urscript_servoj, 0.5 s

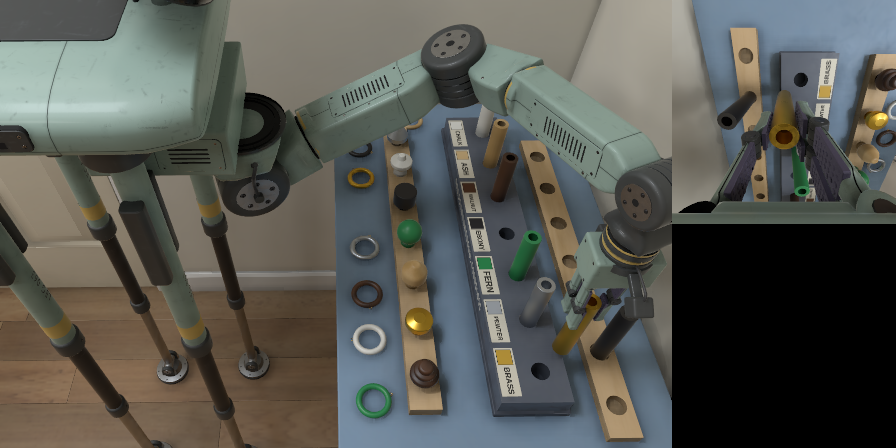R joints -19 113 83 84 68 99 22, 713 -241 183, 1 0 -100, -100 0 -1, 26. Torso joints 618. Base. Camera 356 -656 901, 1 62 -78, 100 -1 0
servoj([-0.3313, 1.9696, 1.4469, 1.4634, 1.1882, 1.7254, 0.3836])
rq_move(200)
set_torso([0.618])
set_base([0.000, 0.000, 0.0000])

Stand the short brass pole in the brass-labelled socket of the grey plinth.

servoj([-0.3111, 1.9704, 1.4426, 1.5502, 1.1718, 1.6956, 0.2799])
rq_move(221)
set_base([0.000, 0.000, -0.0001])
